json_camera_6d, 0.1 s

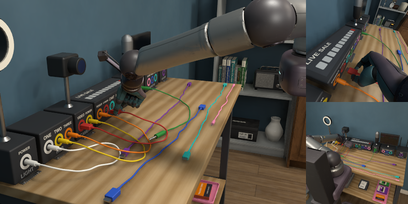R -110 25 1022, -43 79 44, 36 -30 88, 7, tips 16 31 124, 16 61 126, 7 45 62, -10 43 56, -22 42 51. Base. Camera 1196, 0 -95 -32
{"arm": {"position": [-0.110, 0.025, 1.022], "rotation": [-0.829, -0.537, 0.159, 0.362, -0.296, 0.884], "gripper": 0.007, "thumb": [0.016, 0.031, 0.124], "index": [0.016, 0.061, 0.126], "middle": [0.007, 0.045, 0.062], "ring": [-0.010, 0.043, 0.056], "little": [-0.022, 0.042, 0.051]}, "base": [0.000, 0.000, 0.000]}

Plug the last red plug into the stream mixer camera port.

{"arm": {"position": [-0.113, 0.023, 1.023], "rotation": [-0.797, -0.586, 0.148, 0.388, -0.308, 0.869], "gripper": 0.000, "thumb": [0.017, 0.044, 0.121], "index": [0.018, 0.048, 0.121], "middle": [0.007, 0.045, 0.062], "ring": [-0.010, 0.043, 0.056], "little": [-0.021, 0.041, 0.051]}, "base": [0.000, 0.000, 0.000]}
